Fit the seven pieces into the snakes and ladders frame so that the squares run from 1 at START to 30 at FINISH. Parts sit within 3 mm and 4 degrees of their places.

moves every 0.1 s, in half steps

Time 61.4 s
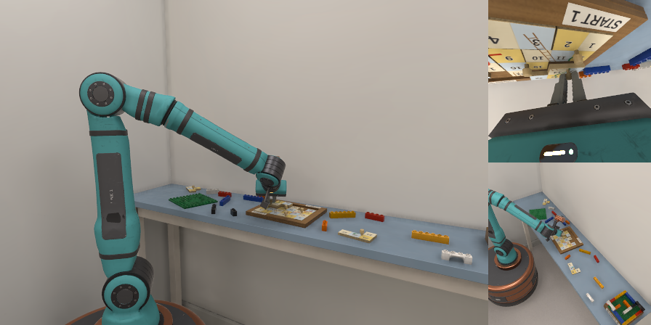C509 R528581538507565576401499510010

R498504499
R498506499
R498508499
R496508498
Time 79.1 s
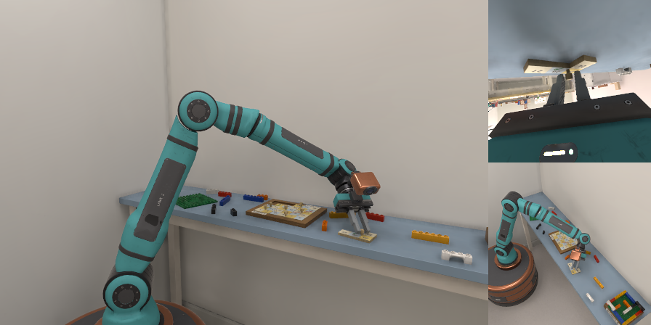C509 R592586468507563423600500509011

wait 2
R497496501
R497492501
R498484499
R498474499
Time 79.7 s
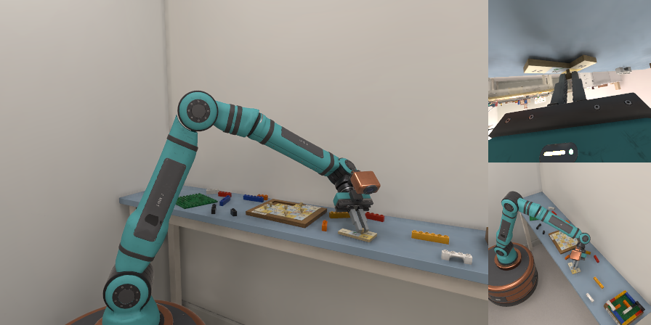C509 R592585468507563423600500509010

R498468499
R498470499
R496476498
R496484498
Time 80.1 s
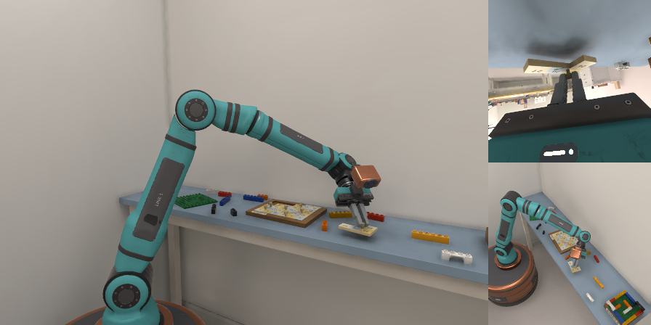C509 R592580468507563423600500509010

hold
hold
hold
R495484504
R492470511500496500500
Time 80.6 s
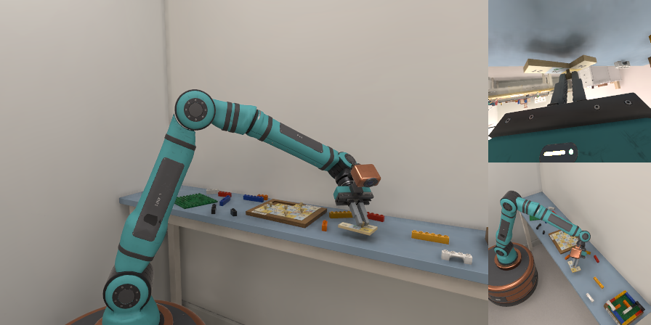C509 R592580468507563423600500509010

R482460527500484500500
R474464541500472500500
R471474546501460498500
R475484543501456498500
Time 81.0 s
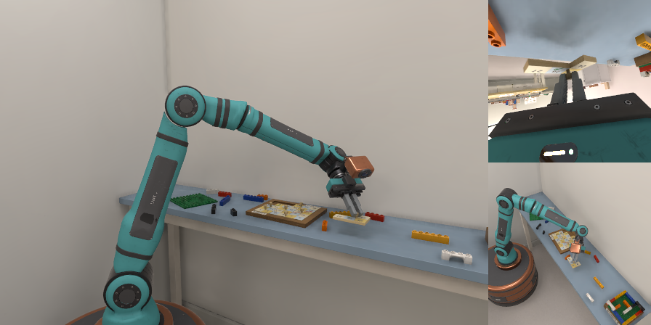C509 R589574474517563424597500523010

R481490537501454498500
R481494535500454500500
R482496534500452500500
R481496535500452500500
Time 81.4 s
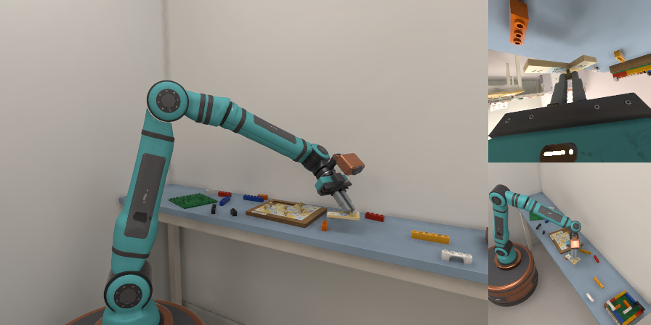C509 R586573481538563432587501549010

R481496537503452499500
R481496537503454499500
R481498537503454499500
R481496537500454500500
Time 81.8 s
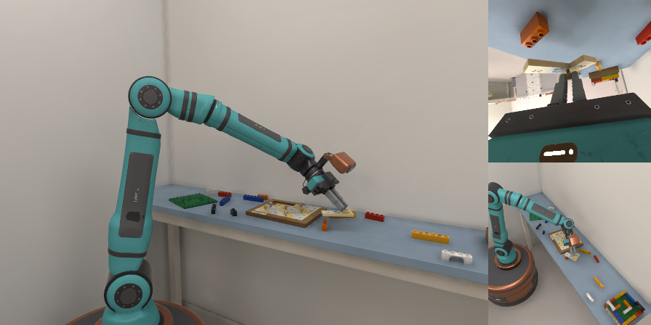C509 R583573487555563446570500571010

R480498539500452500500
R480496539500452500500
R480496539501452498500
R479496541503454499500
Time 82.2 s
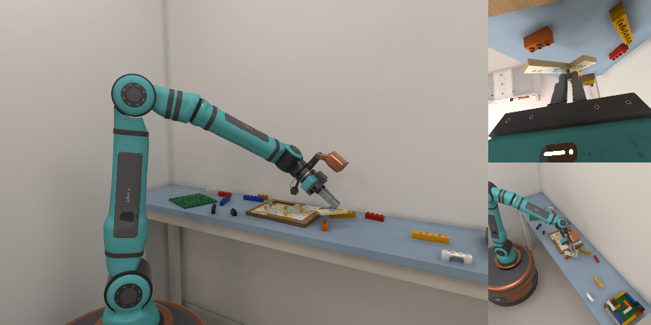C509 R580573494568563463547501588010

R477498540503454499500
R477498540502454501500
R475496539500452500500
R475496539500452500500
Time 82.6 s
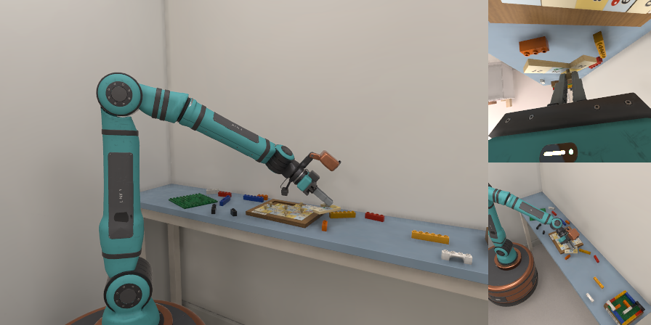C509 R576573502576563484520500598010

R475496539500454500500
R476498537502458501500
R478498534502462501500
R481496528503466499500
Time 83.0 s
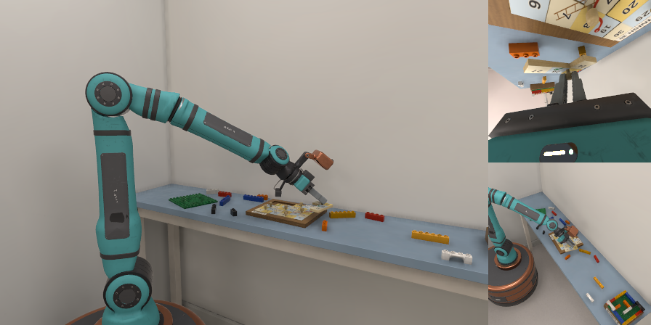C509 R572573508577564504494500600010

R483496525501470498500
R484498521501474498500
R484498521500476500500
R485498519500476500500
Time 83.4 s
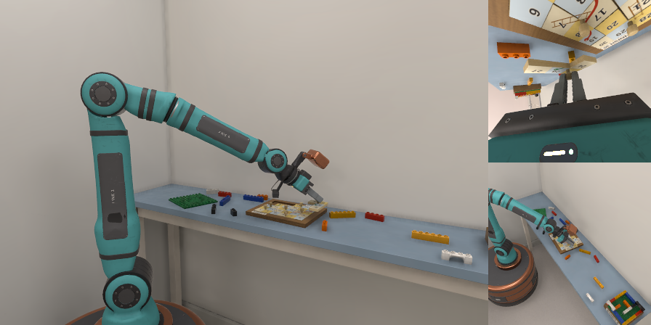C509 R570573512576563517478500597010

R484496521500476500500
R482496522500474500500
R480496526500472500500
R478498529500468500500
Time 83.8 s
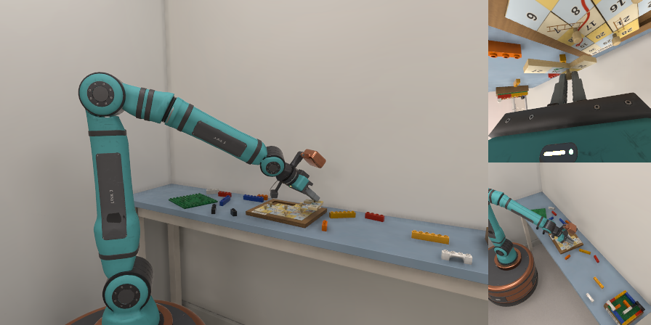C509 R567573516572563528463500593010

R476498533500462500500
R474496536500456500500
R471494539503454499500
R468494540503452499500
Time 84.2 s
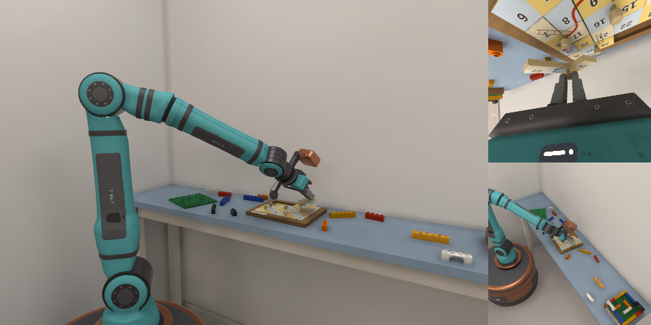C509 R563573522563564545442500581010

R466496539503452499500
R467496537500452500500
R467498537500452500500
R467498537500452500500
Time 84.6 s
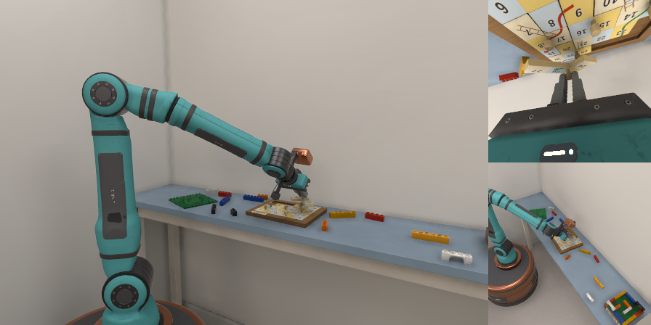C509 R557573529548563561421500562010

R467498537500452500500
R465498536499452502500
R464498535499452502500
R465498533501454503500
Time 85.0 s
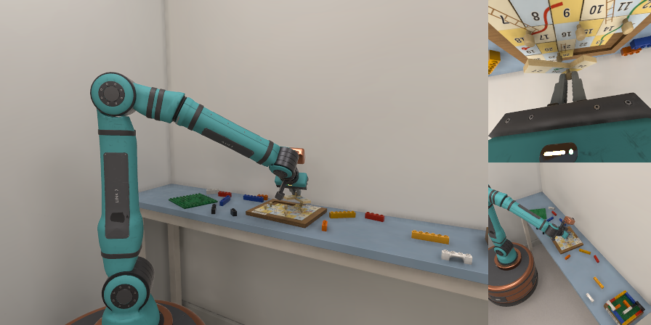C509 R552573536529563572407500537010

R465498533502454501500
R465500533500452500500
R465500533500452500500
R465502533500452500500
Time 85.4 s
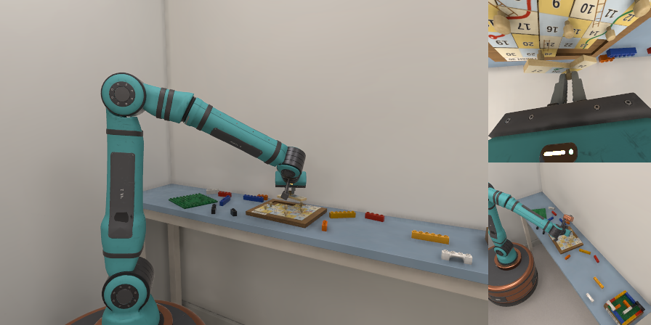C509 R546573542508563577400501510010

R461504536499454502500
R457506539499456502500
R458514541499466502500
R461522540502476501500
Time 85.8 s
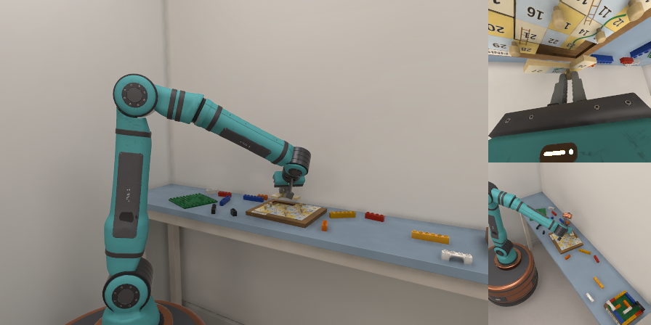C509 R539574548487563576401500483010

R474528527
R485528515
R494522503
R498514499
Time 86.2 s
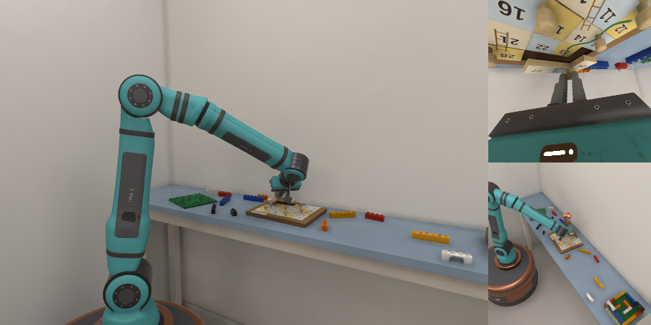C509 R536580552483563576402500478010

R498506499
hold
hold
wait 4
R499498497
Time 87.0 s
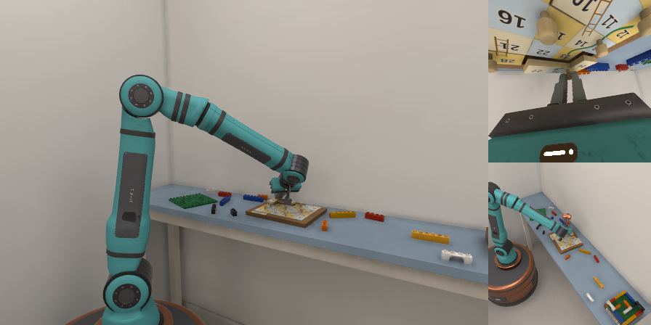C509 R536581552483563576402500479010

hold
R498500495
R497500496
R497504496
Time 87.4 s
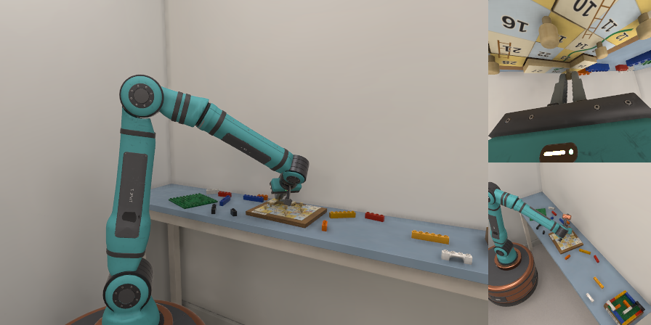C509 R536581552483563576402500479010

R498506499
R498508499
R497508501
R497510501
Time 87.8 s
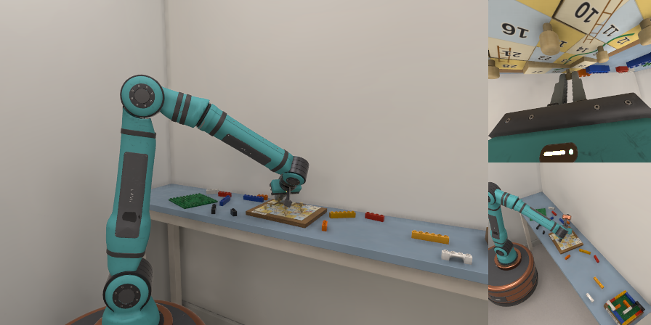C509 R536583552483563576402500479010

R498508499
R498506499
hold
R498500499
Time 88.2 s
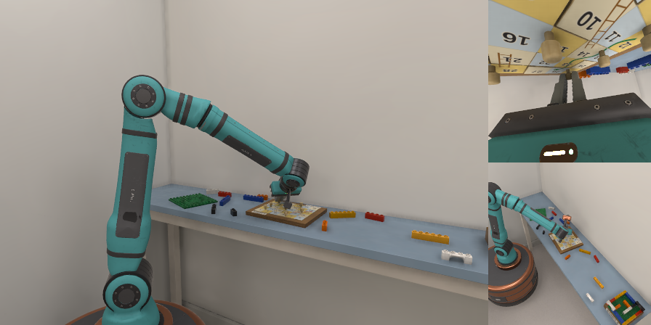C509 R536584552483562577402500479010

hold
hold
R498500499498500499520
hold
hold
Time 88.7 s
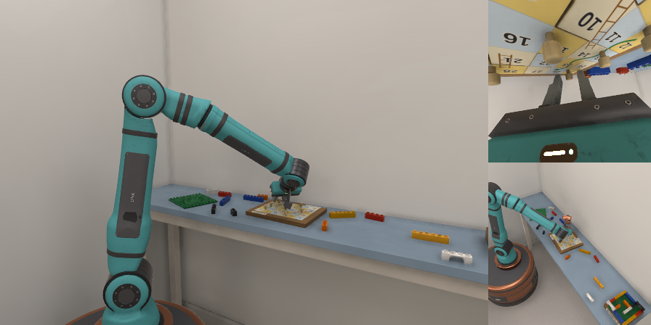C509 R536584552483563576402500478030

hold
R497490496
R499480493
R500458482
